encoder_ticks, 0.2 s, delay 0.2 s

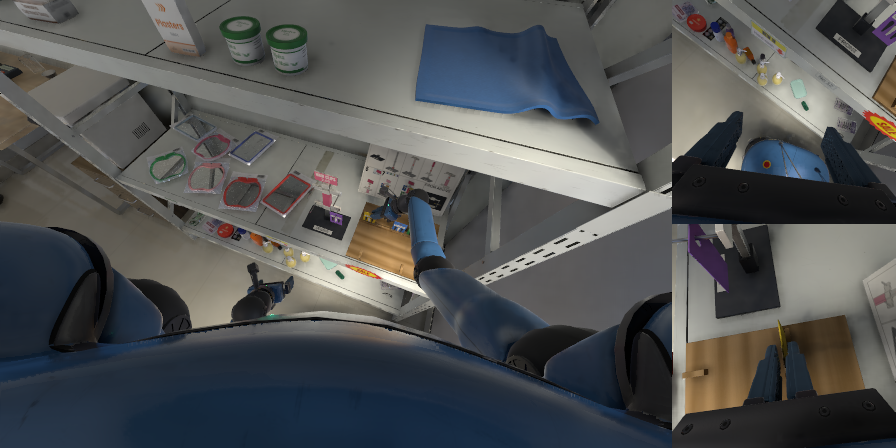R joints 2 27 51 36 -72 94, 615 -109 874, 15 55 -82, 96 -27 0, 12. L joints 4 -49 135 0 -54 -171, 263 228 948, 53 4 -85, 20 -98 8, 94. Torso joints 801. Base. Camera 95 7 1709, 48 5 -88, 11 -99 0
2069,2355,2630,2455,1223,3119,12,2090,1493,3580,2045,1433,103,94,801,0,0,2048

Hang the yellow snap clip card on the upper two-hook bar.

2069,2350,2650,2452,1212,3128,0,2090,1493,3580,2045,1433,103,94,801,0,0,2048
